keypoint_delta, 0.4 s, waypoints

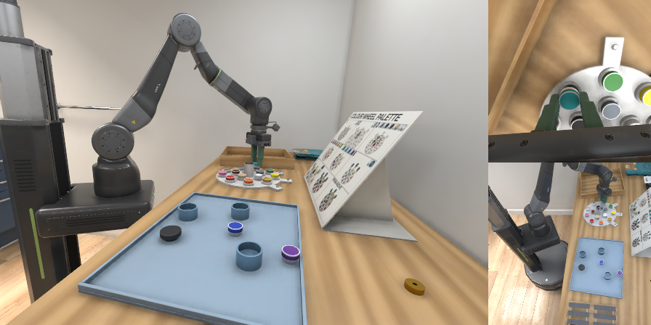R 63 203 906, 0 100 0, 57 0 -82, 29. Camera 249, 1 22 97, 100 -5 0

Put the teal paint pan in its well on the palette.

R499515500517500476485500524
